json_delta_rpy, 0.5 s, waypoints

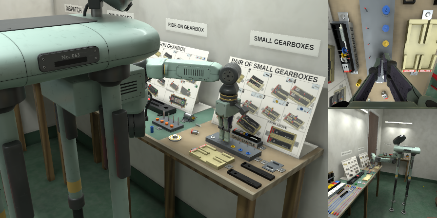R 652 -34 46, 0 0 -100, -100 1 0, 4. Base. Camera -285 -774 628, 60 71 -37, 76 -65 -1

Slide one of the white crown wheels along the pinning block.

{"arm": {"position": {"x": -7.9, "y": 31.4, "z": -7.2}, "rotation": {"roll": -0.1, "pitch": 0.2, "yaw": 0.1}, "grip": 0.00}, "base": {"forward": -0.5, "left": 0.1, "turn_left": 0.0}}
